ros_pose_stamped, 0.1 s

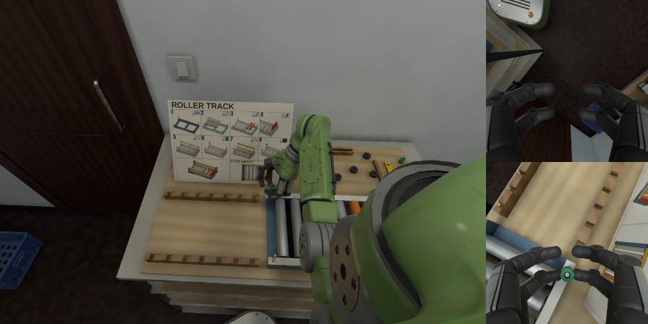R 430 -281 984, 0 49 -87, 100 -1 -1, 12, tips 18 -14 130, 18 14 130, -18 14 131, -18 -14 130. L 380 504 1030, 0 0 -100, -23 97 0, 32, tips 19 24 131, 18 -23 131, -18 -24 131, -18 24 130. Base. Head -26 52. Camera 97 -29 1653, 55 -27 -79, -44 -90 0
right_pose: {position: {x: 0.4305, y: -0.2807, z: 0.9840}, orientation: {x: -0.689, y: -0.680, z: -0.176, w: 0.179}}
right_gripper: {position: 0.0123}
right_thumb: {thumb_x: 0.0180, thumb_y: -0.0142, thumb_z: 0.1303}
right_index: {index_x: 0.0184, index_y: 0.0141, index_z: 0.1301}
right_middle: {middle_x: -0.0184, middle_y: 0.0144, middle_z: 0.1305}
right_ring: {ring_x: -0.0184, ring_y: -0.0143, ring_z: 0.1305}
left_pose: {position: {x: 0.3801, y: 0.5044, z: 1.0300}, orientation: {x: 0.114, y: -0.994, z: -0.001, w: 0.000}}
left_gripper: {position: 0.0319}
left_thumb: {thumb_x: 0.0188, thumb_y: 0.0244, thumb_z: 0.1305}
left_index: {index_x: 0.0184, index_y: -0.0235, index_z: 0.1307}
left_middle: {middle_x: -0.0184, middle_y: -0.0238, middle_z: 0.1307}
left_ring: {ring_x: -0.0184, ring_y: 0.0239, ring_z: 0.1303}
base: {forward: 0.0000, left: 0.0000, turn_left: 0.000}
head: {pan: -0.454, tilt: 0.907}

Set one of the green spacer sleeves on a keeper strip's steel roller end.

right_pose: {position: {x: 0.4305, y: -0.2810, z: 0.9686}, orientation: {x: -0.689, y: -0.680, z: -0.176, w: 0.179}}
right_gripper: {position: 0.0119}
right_thumb: {thumb_x: 0.0180, thumb_y: -0.0141, thumb_z: 0.1302}
right_index: {index_x: 0.0184, index_y: 0.0143, index_z: 0.1302}
right_middle: {middle_x: -0.0184, middle_y: 0.0097, middle_z: 0.1281}
right_ring: {ring_x: -0.0184, ring_y: -0.0095, ring_z: 0.1282}
left_pose: {position: {x: 0.3800, y: 0.5044, z: 1.0301}, orientation: {x: 0.114, y: -0.994, z: -0.001, w: 0.000}}
left_gripper: {position: 0.0325}
left_index: {index_x: 0.0184, index_y: -0.0237, index_z: 0.1309}
left_middle: {middle_x: -0.0184, middle_y: -0.0235, middle_z: 0.1309}
left_ring: {ring_x: -0.0184, ring_y: 0.0240, ring_z: 0.1306}
head: {pan: -0.451, tilt: 0.906}
